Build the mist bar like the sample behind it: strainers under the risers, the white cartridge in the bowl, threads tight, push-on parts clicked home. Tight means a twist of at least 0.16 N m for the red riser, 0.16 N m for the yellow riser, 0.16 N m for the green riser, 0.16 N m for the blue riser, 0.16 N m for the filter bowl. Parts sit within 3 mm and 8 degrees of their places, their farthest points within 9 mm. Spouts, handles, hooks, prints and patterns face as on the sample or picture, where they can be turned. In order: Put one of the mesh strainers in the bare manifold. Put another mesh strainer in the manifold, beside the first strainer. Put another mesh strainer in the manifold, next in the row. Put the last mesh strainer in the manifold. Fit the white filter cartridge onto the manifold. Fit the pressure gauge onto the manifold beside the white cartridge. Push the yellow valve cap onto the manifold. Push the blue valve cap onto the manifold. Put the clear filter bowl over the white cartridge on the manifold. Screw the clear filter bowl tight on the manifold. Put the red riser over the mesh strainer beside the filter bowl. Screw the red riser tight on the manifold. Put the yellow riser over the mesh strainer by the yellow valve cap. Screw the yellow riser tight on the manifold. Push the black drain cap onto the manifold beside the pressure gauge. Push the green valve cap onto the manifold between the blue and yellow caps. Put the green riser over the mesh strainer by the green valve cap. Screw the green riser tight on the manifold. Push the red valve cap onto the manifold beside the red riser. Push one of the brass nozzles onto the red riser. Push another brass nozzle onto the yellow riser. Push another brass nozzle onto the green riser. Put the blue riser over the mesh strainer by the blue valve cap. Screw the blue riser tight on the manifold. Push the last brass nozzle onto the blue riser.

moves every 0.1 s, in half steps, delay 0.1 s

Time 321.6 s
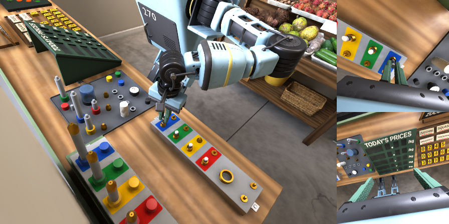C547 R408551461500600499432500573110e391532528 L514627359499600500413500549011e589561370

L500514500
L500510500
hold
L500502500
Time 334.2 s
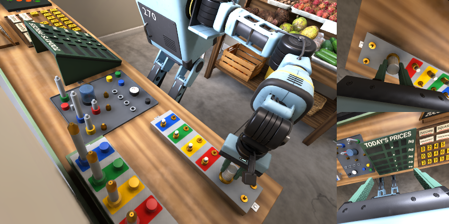C547 R408551462500600499432500573110e390532528 L562626312499600500415499553029e603564378

hold
L499508502
L500506504
L498508504
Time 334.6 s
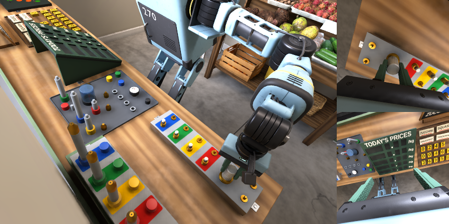C547 R408551461500600499432500573110e391532528 L562626312499600499415499553029e603564378

L500508504
L502508505
L503506504
L504508505
hold
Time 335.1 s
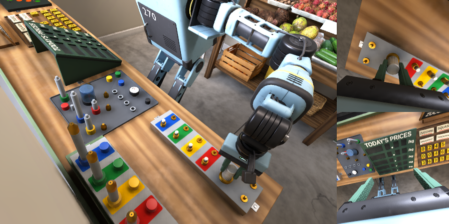C547 R408551461500600499432500573110e391532528 L562626312499600499415499553029e603564378

L505508503
L506508501
L507508499
L506508496
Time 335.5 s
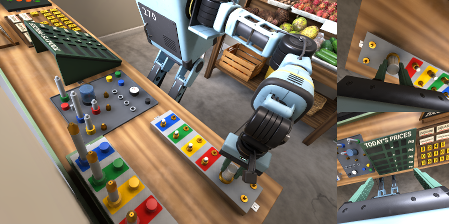C547 R408551461500600499432500573110e391532528 L563626312498600499415499553029e603564378

L505508496
L503508495
L503508495
L503508495
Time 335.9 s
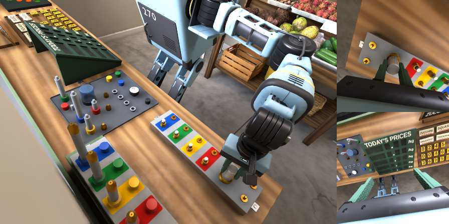C547 R408551461500600499432500573110e391532528 L563626312498600500415499553029e603564378

L500508496
L498508495
L496508494
hold
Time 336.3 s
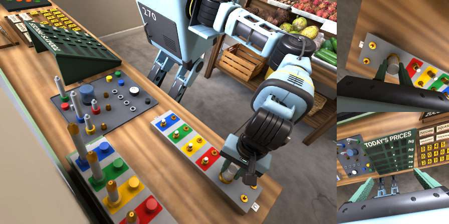C547 R408551461500600499432500573110e391532528 L562626312499600500415499553029e602564377

L496508498
L496508500
L495508502
L495506504
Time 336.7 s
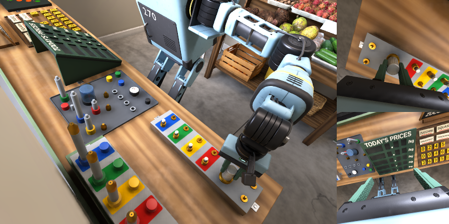C547 R408551461500600499432500573110e391532528 L562626312499600500415499553029e602564377

L495506504
L495506506
L496506507
L496506507
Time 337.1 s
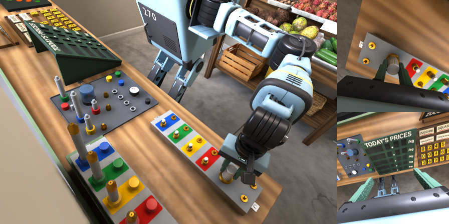C547 R408551461500600499432500573110e391532528 L562626312499600499415500553029e603564378

L497506510
L497506510
L499508511
hold
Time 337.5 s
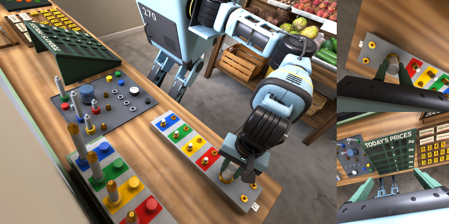C547 R408551461500600499432500573110e391532528 L562626312499600498415500553029e604564378

L500506509
L501508507
L503508504
L502508501
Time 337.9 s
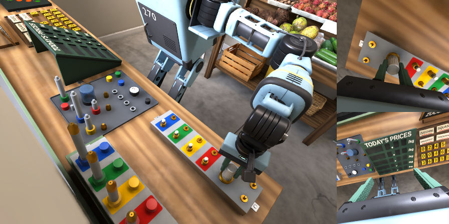C547 R408551461500600499432500573110e391532528 L563626313499600498415500553029e604564379

L503506499
L504508497
hold
hold
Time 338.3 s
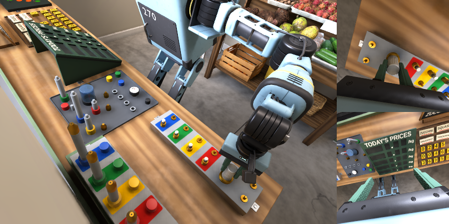C547 R408551461500600499432500573110e391532528 L563626313499600500415499553029e603564378

hold
L502508501
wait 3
L503508499
hold
L505508498
hold
L505508496
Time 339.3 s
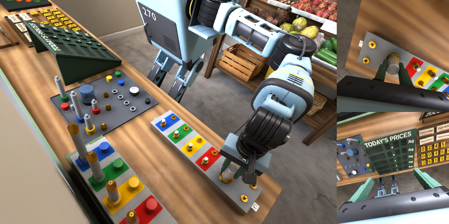C547 R408551461500600499432500573110e391532528 L563626312498600500415499553029e603564378

L505508494
hold
L503508499
hold
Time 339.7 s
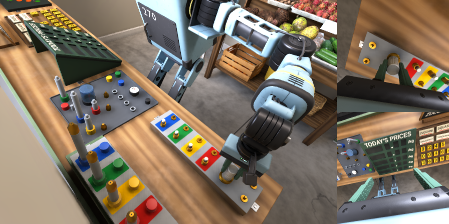C547 R408551461500600499432500573110e391532528 L563626312498600500415498553029e603564378

hold
L503510499
L503508499
hold
L505508496
L503508495
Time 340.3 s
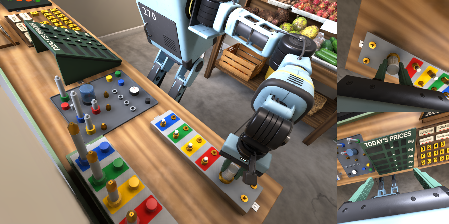C547 R408551461500600499432500573110e391532528 L563626312498600500415499553029e603564378

L504508493
L502508492
hold
L502508492
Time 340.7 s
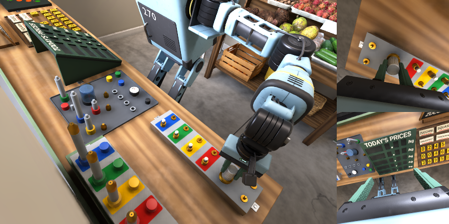C547 R408551462500600499432500573110e391532528 L563626312498600500415499553029e602564377

L500510491
L500508491
L499508493
L498508495
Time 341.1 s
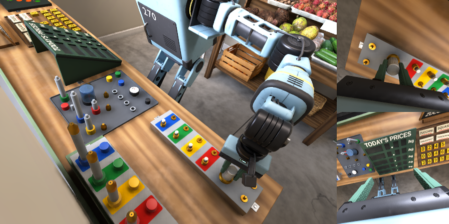C547 R408551462500600499432500573110e391532528 L562626311498600500415498553029e602564377

L497508496
L495508497
L496508500
L495508502
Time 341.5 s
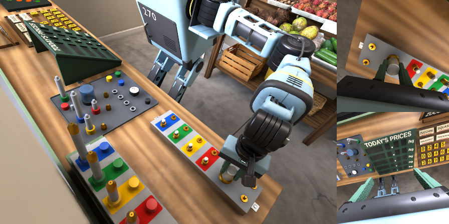C547 R408551461500600499432500573110e391532528 L562626311499600500415499553029e601564377

L494508504
L493508505
L494506508
L493506510
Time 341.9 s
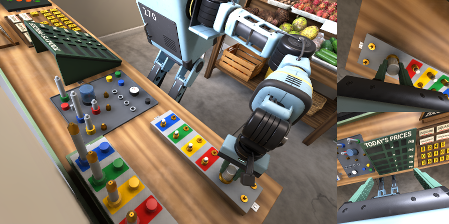C547 R408551461500600499432500573110e391532528 L562626311500600499415500553029e602564377

L493506505
L496506500
L496506498
hold
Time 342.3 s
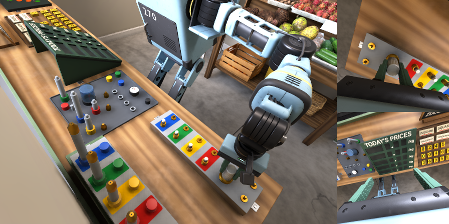C547 R408551461500600499432500573110e391532528 L562626312500600499415500553029e602564377

hold
L498508499
hold
L500506500
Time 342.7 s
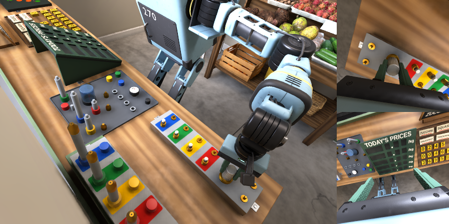C547 R408551461500600499432500573110e391532528 L562626312499600500415500553029e602564377

hold
L499506502
L498508504
L496508507
L497506510502498501500
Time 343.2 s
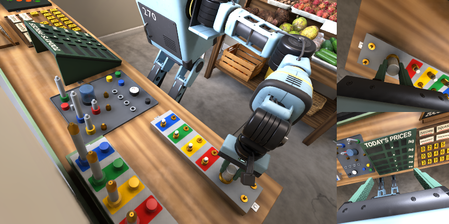C547 R408551461500600499432500573110e391532528 L562627312499600499415500553029e603564378

L497506510
L495506511
L494506512
hold
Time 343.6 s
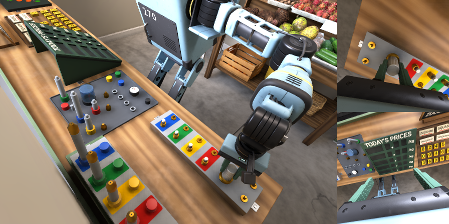C547 R408551461500600499432500573110e391532528 L562627312499600498415500552029e604564378

L495508509
L497506505
L499506502
L500506500
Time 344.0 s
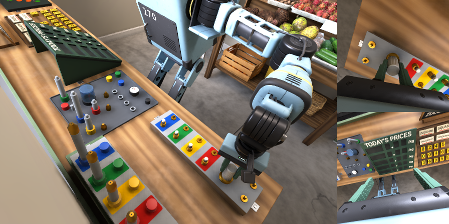C547 R408551461500600499432500573110e391532528 L562627313499600498415500552029e603564378

L499508497
L499508502
hold
hold
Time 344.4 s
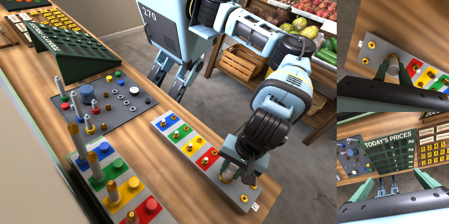C547 R408551461500600499432500573110e391532528 L562627312499600499415499552029e603564378

L502508501
hold
hold
hold
L500506500
hold
L500508500
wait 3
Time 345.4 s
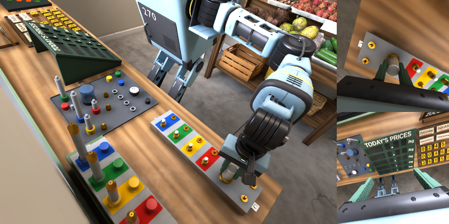C547 R408551461500600499432500573110e391532528 L562627312498600500415499552029e603564378

L503508499
L504506500
hold
L506508501
L507508499
L509508500
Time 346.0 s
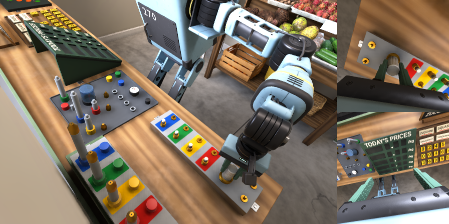C547 R408551461500600499432500573110e391532528 L563627312498600500415498553029e603564378

L509508500
L511508497
L513508497
L515510497
L516510495
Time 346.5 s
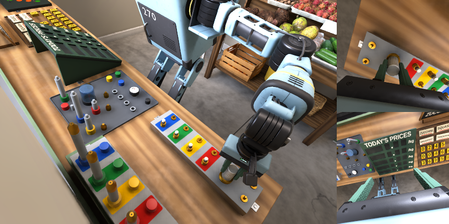C547 R407552461500600499432500573110e390532528 L563627312497600500415498553029e603564378

L517510493
L516510495
L513510497
L510510498498498495500
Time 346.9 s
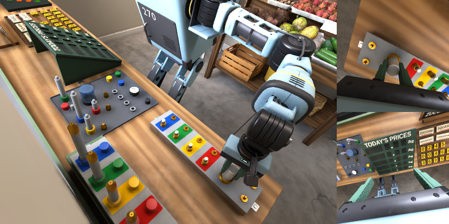C547 R407552462500600499432500573110e390532528 L563627312497600500415497553029e603564378

L504510500
L504510502500498496500
L501510503
L499510502
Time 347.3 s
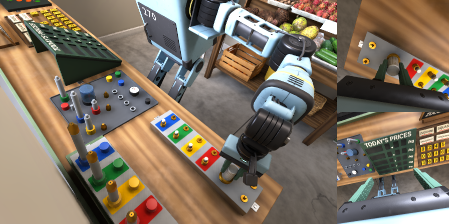C547 R408551461500600499432500573110e391532528 L563627312498600500415498552029e603564378

L502508501
L504508502
L504508500
hold
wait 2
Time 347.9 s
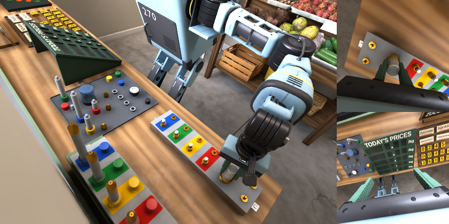C547 R408551461500600499432500573110e391532528 L563627312499600500414499552029e603564378

hold
L503510499
hold
L504508497
L503508499500498500500
hold
L503508499
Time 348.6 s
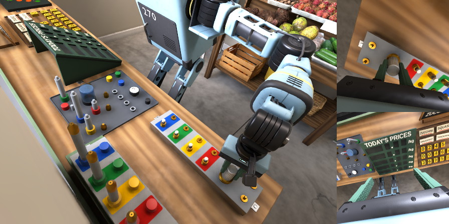C547 R408551461500600499432500573110e391532528 L563627312498600500414499551029e603564378

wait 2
L502508496
L503508495
L503510495
L502508492
